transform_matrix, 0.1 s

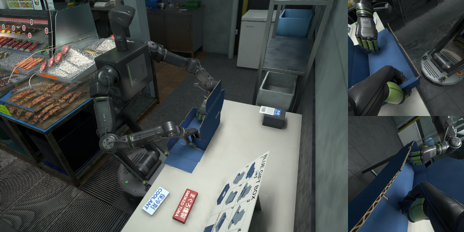R 489 -92 19, 45 5 -89, 7 99 9, 0, tips 13 37 123, 20 50 125, 5 51 124, -12 50 122, -28 50 109. L 416 155 27, -24 28 -93, 3 96 28, 4, tips 16 -41 124, 20 -59 123, 4 -60 124, -12 -60 121, -27 -60 109. Base. Camera 849 -871 870, -42 68 -60, 88 48 -7
right matrix: -0.889 0.065 0.453 0.489 0.098 0.994 0.049 -0.092 -0.447 0.089 -0.890 0.019; gripper: 0.000; thumb: 0.013 0.037 0.123; index: 0.020 0.050 0.125; middle: 0.005 0.051 0.124; ring: -0.012 0.050 0.122; little: -0.028 0.050 0.109
left matrix: -0.970 0.032 -0.241 0.416 -0.038 0.959 0.280 0.155 0.240 0.281 -0.929 0.027; gripper: 0.004; thumb: 0.016 -0.041 0.124; index: 0.020 -0.059 0.123; middle: 0.004 -0.060 0.124; ring: -0.012 -0.060 0.121; little: -0.027 -0.060 0.109
base: 0.000 0.000 0.000

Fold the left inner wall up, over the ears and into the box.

right matrix: -0.895 0.070 0.441 0.488 0.097 0.994 0.040 -0.094 -0.436 0.079 -0.897 0.009; thumb: 0.016 0.051 0.119; index: 0.020 0.043 0.122; middle: 0.004 0.049 0.123; ring: -0.012 0.048 0.120; little: -0.027 0.048 0.109
left matrix: -0.951 0.028 -0.307 0.415 -0.046 0.972 0.231 0.158 0.305 0.234 -0.923 0.020; gripper: 0.000; thumb: 0.019 -0.072 0.107; index: 0.020 -0.046 0.118; middle: 0.004 -0.054 0.121; ring: -0.012 -0.057 0.120; little: -0.027 -0.060 0.108
